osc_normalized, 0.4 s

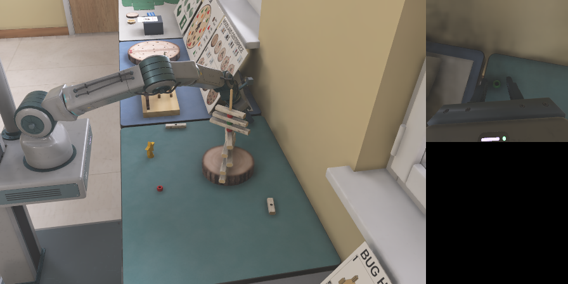R 781 218 22, 52 15 -84, 29 -96 1, 42. Camera 384 -1112 910, 15 79 -59, 98 -18 2

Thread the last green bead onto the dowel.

[0.004, 0.006, -0.026, 0.000, 0.000, 0.000, 0.38]
